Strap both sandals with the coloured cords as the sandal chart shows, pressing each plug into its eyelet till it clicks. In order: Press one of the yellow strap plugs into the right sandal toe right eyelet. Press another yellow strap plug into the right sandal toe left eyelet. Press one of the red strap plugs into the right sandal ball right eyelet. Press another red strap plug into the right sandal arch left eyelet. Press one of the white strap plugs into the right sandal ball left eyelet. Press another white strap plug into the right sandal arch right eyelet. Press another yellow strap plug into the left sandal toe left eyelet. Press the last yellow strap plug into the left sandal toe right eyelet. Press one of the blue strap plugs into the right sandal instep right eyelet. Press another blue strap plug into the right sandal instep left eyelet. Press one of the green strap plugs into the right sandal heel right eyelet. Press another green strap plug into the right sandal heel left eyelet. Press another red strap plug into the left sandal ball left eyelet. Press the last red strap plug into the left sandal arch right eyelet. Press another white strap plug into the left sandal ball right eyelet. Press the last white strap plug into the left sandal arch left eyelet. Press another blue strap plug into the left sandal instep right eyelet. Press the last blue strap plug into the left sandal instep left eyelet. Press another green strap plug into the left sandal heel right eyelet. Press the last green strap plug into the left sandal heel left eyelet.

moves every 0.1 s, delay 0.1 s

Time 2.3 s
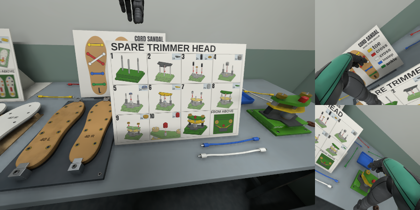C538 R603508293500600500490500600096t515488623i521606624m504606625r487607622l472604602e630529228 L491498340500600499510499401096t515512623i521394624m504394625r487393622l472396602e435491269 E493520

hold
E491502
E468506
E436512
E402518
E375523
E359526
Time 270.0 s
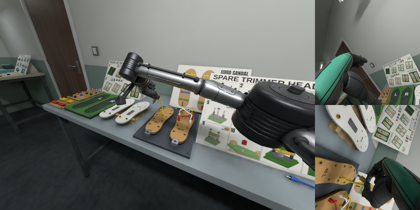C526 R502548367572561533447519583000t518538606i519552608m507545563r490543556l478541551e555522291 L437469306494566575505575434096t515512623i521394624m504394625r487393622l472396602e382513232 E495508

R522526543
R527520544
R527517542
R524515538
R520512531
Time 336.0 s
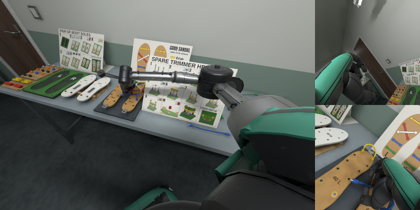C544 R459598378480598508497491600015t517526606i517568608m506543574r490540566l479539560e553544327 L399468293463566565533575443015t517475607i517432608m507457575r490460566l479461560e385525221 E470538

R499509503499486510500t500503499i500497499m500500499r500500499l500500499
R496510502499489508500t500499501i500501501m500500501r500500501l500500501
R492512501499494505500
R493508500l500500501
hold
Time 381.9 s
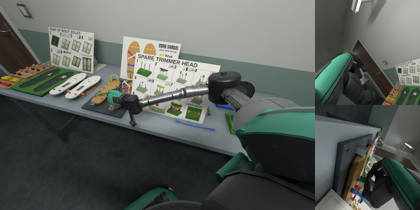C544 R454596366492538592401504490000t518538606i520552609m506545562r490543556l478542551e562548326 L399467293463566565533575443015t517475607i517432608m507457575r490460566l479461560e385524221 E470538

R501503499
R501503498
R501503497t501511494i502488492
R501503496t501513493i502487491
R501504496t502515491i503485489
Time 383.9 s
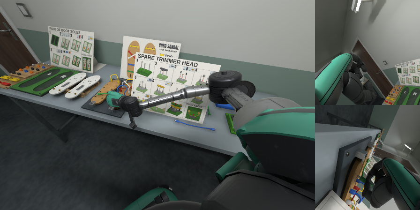C545 R454595363492537592401505490000t518538606i519552608m506545562r490543556l478542551e563548326 L399467293463566565533575443015t517475607i517432608m507457575r490460566l479461560e385524221 E470538

hold
R500498500
Rl500499501
hold
hold
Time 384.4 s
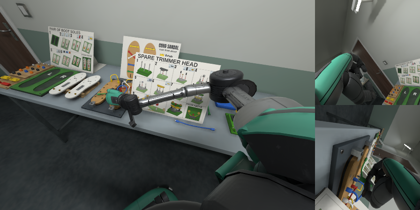C545 R454593363492537592401505490000t518538607i519552609m506545562r490543556l478542550e563547326 L399467293463566565533575443015t517475607i517432608m507457575r490460566l479461560e385524221 E470538

Rl501500500
hold
R500501501
R500504504
R501506506500501501500
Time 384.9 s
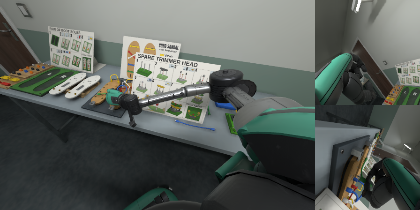C545 R454593364492537592401505490000t518538607i519552609m506545562r490543556l478542551e563547326 L399467293463566565533575443015t517475607i517432608m507457575r490460566l479461560e385524221 E470538

R501507507
R501506505
R500505503
R500504499
R501503498
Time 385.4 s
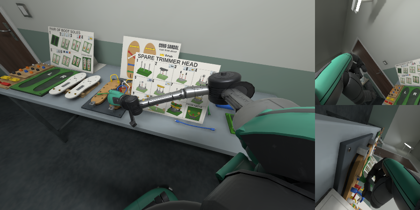C545 R454597366493537593401504491000t517538607i519552609m506545562r490543556l478542551e562549325 L399467293463566565533575443015t517475607i517432608m507457575r490460566l479461560e385524221 E470538

R502502497
R502502497t501511493i502489492
R501503496t502513492i503487491
R501503495t502515491i503485489
R501504494t502517490i503484488e499499500
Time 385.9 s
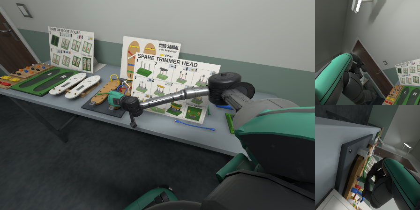C544 R455597365493537593400503491000t518538607i519552609m506545562r490543556l478542551e563549325 L399467293463566565533575443015t517475607i517432608m507457575r490460566l479461560e385524222 E470538

R501504493t503518489i504483487e499499500
R500504494t503519488i504482486e499500500
hold
hold
hold
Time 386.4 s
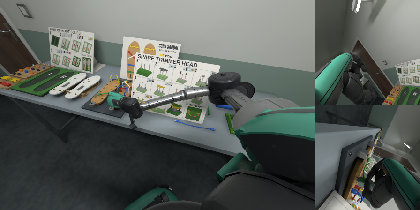C544 R455597364493536593400503491000t517538607i519552609m506545562r490543556l478542551e563549326 L399468293463566565533575443015t517475607i517432608m507457575r490460566l479461560e385524222 E470538

hold
R500501498
R500498498
R499494499
R499491501t503517489i504483488
R500490501t502513492i503487491
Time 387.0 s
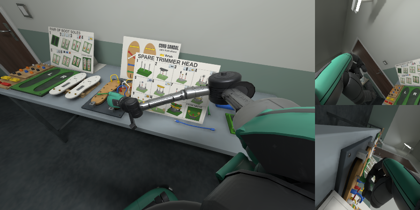C544 R455596363493537592401504490000t517538607i519552608m506545562r490543556l478542551e563548325 L399467293463566565533575443015t517475607i517432608m507457575r490460566l479461560e385524221 E470538

R500491500t501509495i502490494
hold
hold
R500500500
hold
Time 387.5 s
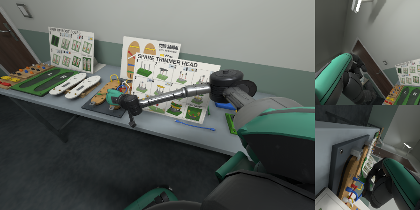C544 R455593363493537592401504491000t517538607i519552609m506545562r490543556l478542551e563547326 L399467293463566565533575443015t517475607i517432608m507457575r490460566l479461560e385524221 E470538

hold
hold
hold
hold
hold
R500503501500499499500
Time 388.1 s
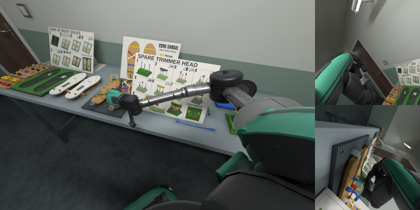C544 R455593363493537593401504491000t517538607i519552609m506545562r490543556l478542551e563547326 L399467293463566565533575443015t517475607i517432608m507457575r490460566l479461560e385524221 E470538

R500507502500499498500
R501508503500499497500
R501507502
R501506501500499499500
R500505500
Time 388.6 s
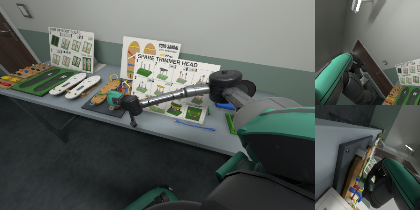C544 R455596364493537592401507489000t517538607i519552609m506545562r490543556l478542551e563547326 L399467293463566565533575443015t517475607i517432608m507457575r490460566l479461560e385524221 E470538

R501503500
R501502498
R502502497
R501502497t502512493i503489492
R501503496t502513492i503487491
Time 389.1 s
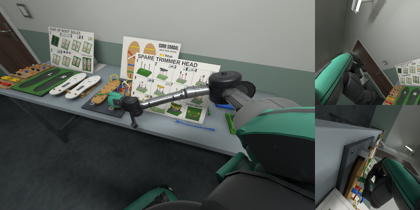C544 R455597364492537592401507489000t517538607i519552609m506545562r490543556l478542551e563548326 L399467293463566565533575443015t517475607i517432608m507457575r490460566l479461560e385524221 E470538

R500503495t502515490i503485489
R500504495t503517489i504484488
R500504495t503518488i504482486
Rt503519487
R500504496
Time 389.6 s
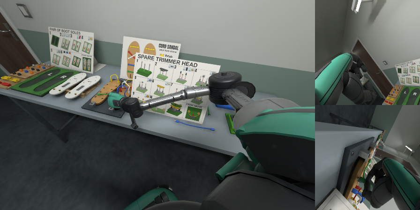C544 R455597363492537593401507489000t517538607i519552609m506545562r490543556l478542551e563548326 L399468293463566565533575443015t517475607i517432608m507457575r490460566l479461560e385524221 E470538

hold
hold
hold
hold
hold
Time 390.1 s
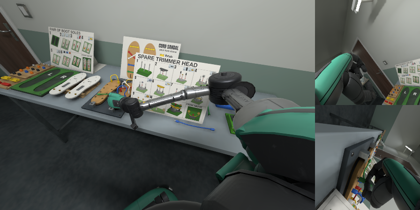C544 R455597363492537593401507489000t517538607i519552609m506545562r490543556l478542551e563549326 L399468293463566565533575443015t517475607i517432608m507457575r490460566l479461560e385524221 E470538

R500506498
R501508498
R501510497
R501512496499500499500
R501513496e497502500
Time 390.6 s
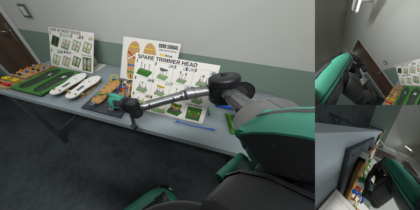C544 R455598363492536593401507489000t517538607i519552609m506545562r490543556l478542551e563549326 L399467293463566565533575443015t517475607i517432608m507457575r490460566l479461560e385524222 E470538

R501514497
hold
hold
hold
R502510498
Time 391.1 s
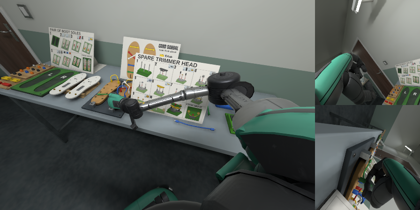C544 R455598364492536593401507489000t517538607i519552609m506545562r490543556l478542551e562549326 L399468293463566565533575443015t517475607i517432608m507457575r490460566l479461560e384524222 E470538

R501508500
R501509500
R501510500
R501511499
R501512498
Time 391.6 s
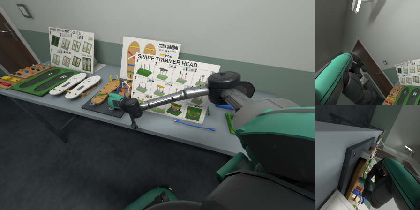C544 R455598364492537593401507489000t517538607i519552609m506545562r490543556l478542551e562549326 L399467293463566565533575443015t517475607i517432608m507457575r490460566l479461560e385524222 E470538

R501510497
R502511497
R502512497
hold
hold
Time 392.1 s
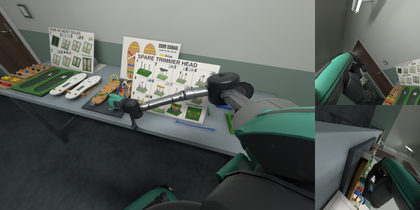C544 R455599365492536593401507489000t517538607i519552609m506545562r490543556l478542551e562549326 L399467293463566565533575443015t517475607i517432608m507457575r490460566l479461560e385524222 E470538

hold
hold
R500505498
R499500499t503519488
R499499499t502513491i503488490m500500502r500499502l500499501
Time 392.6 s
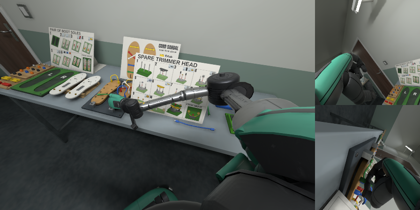C544 R455599364492537593401507489000t517538607i519552609m506545562r490543556l478542551e562549326 L399468293463566565533575443015t517475607i517432608m507457575r490460566l479461560e385524222 E470538

Rt501503498i500500497m500499507r500498505l501498505
Rt500495499i499509499m500499510r501496507l500499506
Rt500494500i499510499r500498508l501498507
Rt500493500i499510500m500500505
Rt500496501i499504501
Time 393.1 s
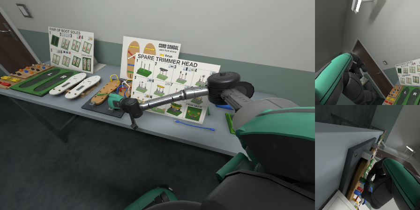C544 R455599364492537592401508489004t518533606i518560607m506544572r490540564l478539558e562549326 L399467293463566565533575443015t517475607i517432608m507457575r490460566l479461560e385524221 E470538

R500500501t500499500m500500502
R500500500t500497500i500503500r500500501
R500498497t500495500i500505500
R500495494
R501489492
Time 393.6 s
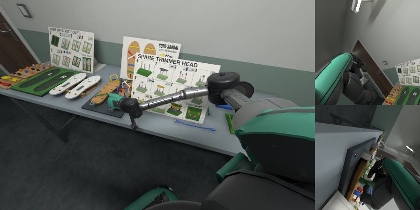C544 R455599363492537592401508489013t518528606i518567608m506544574r490540566l479539559e562549326 L399467293463566565533575443015t517475607i517432608m507457575r490460566l479461560e385524221 E470538

R501484491
R498478495498501501500e500486503
R493474502495502501500e495483504
R486478509491505501500
R481485513486507502500
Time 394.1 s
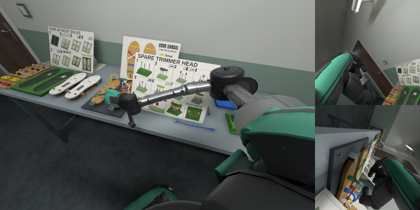C545 R453589361494541591401506490015t518526606i518568608m506544574r490540566l479539559e560542327 L399467293463566565533575443015t517475607i517432608m507457575r490460566l479461560e385524222 E470538

R479491514484507502500
R478493514484507502500
R480494513485507502500
R482495512486506503500
R486496510489505502500
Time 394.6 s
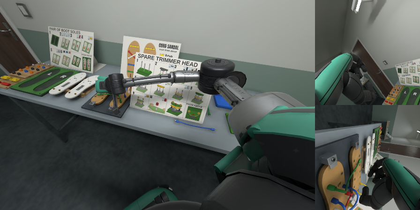C545 R444586367502562578400502501015t518526606i518568608m506544574r490540566l479539559e550539328 L399467293463566565533575443015t517475607i517432608m507457575r490460566l479461560e385524221 E470538

R489497507492503502500
R494498504496502501500
hold
R500499500500500500500
hold
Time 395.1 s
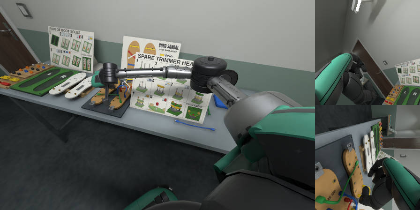C545 R439585370505572569400500507015t518526606i518568608m506544574r490540566l479539559e545538328 L399467293463566565533575443015t517475607i517432608m507457575r490460566l479461560e385524221 E470538

hold
R499501501498504502500
R498502502495508505500
R496502502493511507500e492503499
R495502503492514508500e490503498
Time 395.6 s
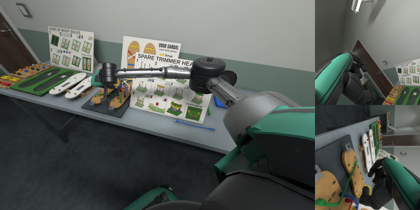C545 R439585371506574567401497512015t518526606i518568608m506544574r490540566l479539559e544539328 L399467293463566565533575443015t517475607i517432608m507457575r490460566l479461560e385524222 E470538

R494503503491515509500
R494503503491515509500
R495503504491515509500
R495503503491515509500
R495503504492515509500
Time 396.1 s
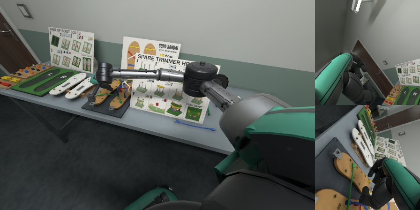C544 R436588372509586550410485541015t518526606i518568608m506544574r490540566l479539559e537543326 L399468293463566565533575443015t517475607i517432608m507457575r490460566l479461560e385524221 E470538

R495503503492515508500
R495502503491515509500
R495502503491515509500
R496503504491515509500
R495503504491515509500e489502497
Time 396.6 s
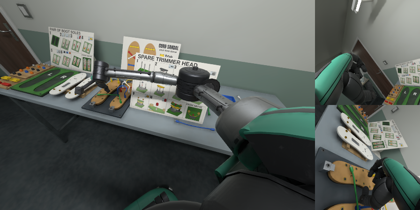C544 R433589373506593535425481564015t518526606i518568608m506544574r490540566l479539559e533546325 L399468293463566565533575443015t517475607i517432608m507457575r490460566l479461560e385524221 E470538

R496503504491515509500
R495503503491515508500
R496503503491515508500
R496503503492515509500
R496504504492515509500
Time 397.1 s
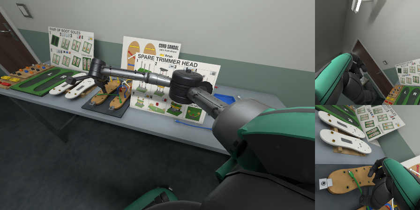C544 R430591374499598518448484584015t518526606i518568608m506544574r490540566l479539559e527547323 L399467293463566565533575443015t517475607i517432608m507457575r490460566l479461560e385524221 E470538

R496503504491515509500
R496503504491515509500
R496504503491515509500
R496504502492514508500
R497503502493512507500
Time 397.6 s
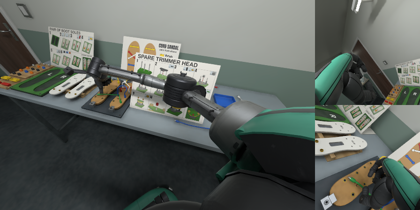C544 R428593376485599505475492597015t518526606i518568608m506544574r490540566l479539559e523550321 L399467293463566565533575443015t517475607i517432608m507457575r490460566l479461560e385524221 E470538

R498502502494510506500
R498501502495508505500
hold
R500500500
hold
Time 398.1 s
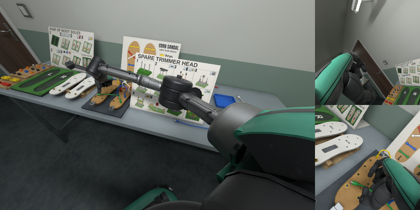C544 R426595377476597498492500600015t518526606i518568608m506544574r490540566l479539559e520551319 L399467293463566565533575443015t517475607i517432608m507457575r490460566l479461560e385524221 E470538

hold
R497504500500498501500t500503500i500497500
R494509499500496502500t500502499i500498499
R492515499500495503500t500508498i501492497m500500498r500501498l500501499
R492517499500495504500t500503500i500497500m500499500r500501500l500500501
R495516499500496503500t500503499i500496499m500500499r500500499l501500500e500505499
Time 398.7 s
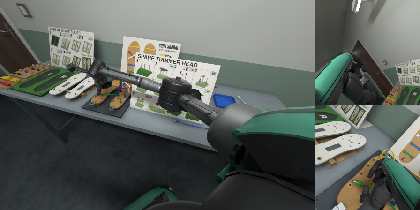C544 R424598377474596497487500599011t518529606i518565607m506544574r490540566l479539559e519552318 L399467293463566565533575443015t517475607i517432608m507457575r490460566l479461560e385524221 E470538

R498514499t500497501i500501501m500500501r500500501l500500501
R500509500t500499500i500498500
R500506499t500504498i501494498m500500498r500500498l500501498
R500504500t500501500i500499500m500500501r500499500l501500500
R500503500t500500501i500502501r500500501
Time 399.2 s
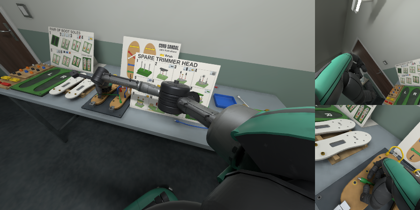C544 R423604376471596496484499599006t518531605i518561607m506544573r490541566l478539559e519554318 L399467293463566565533575443015t517475607i517432608m507457575r490460566l479461560e385524221 E470538

R500502500i499504502
hold
Rt500505500i500495500
hold
hold
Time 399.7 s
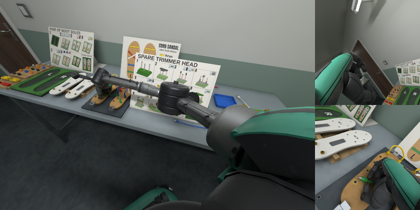C544 R422605376471596496484499599006t518532606i518562608m506544575r490540566l479539560e518555317 L399467293463566565533575443015t517475607i517432608m507457575r490460566l479461560e385524221 E470538

Rt500502500i501495500
Ri500498500
Rt500498500i500499500
R500500500t501502498i501496498m500500499r500500499l500500499
Rm500500497r500500498l500500498
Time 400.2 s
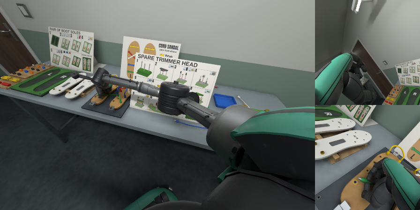C544 R422605376471596496484499599000t517536606i518556608m506544575r490540566l479539560e518555317 L399467293463566565533575443015t517475607i517432608m507457575r490460566l479461560e385524221 E470538

R500498500r500500497
R500495500t500504498i500496498m500500497l500500498
R501492498i500495498r500501498
R501491495t500505498m500500498r500501498l500501498
R502492495t500506497i501494497
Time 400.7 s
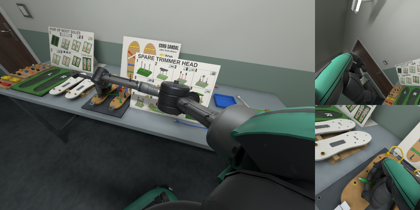C544 R423604376471596496484499599000t518536606i519555608m507544571r490541563l479539557e520554318 L399467293463566565533575443015t517475607i517432608m507457575r490460566l479461560e385524221 E470538

Rt500507497i501493496m500500498
Rt501508496r500500499
Ri502492496l500500499
Rt501509495i502491495m500500499r500500498
R500501501t501509496m500500497r500500497l500501498
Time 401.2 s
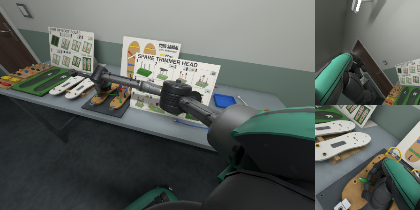C544 R423602375471596496484499599000t518536606i519554608m507544569r490541561l478540556e520554318 L399467293463566565533575443015t517475607i517432608m507457575r490460566l479461560e385524221 E470538

R499505503l501501498
R499507504m500500497r500501497l501501498
R499506502m500501497l500501498
R500503500t500508496i500493495m500500499l500500499
Rt500502499i500499498m500500504r500500502l501499502
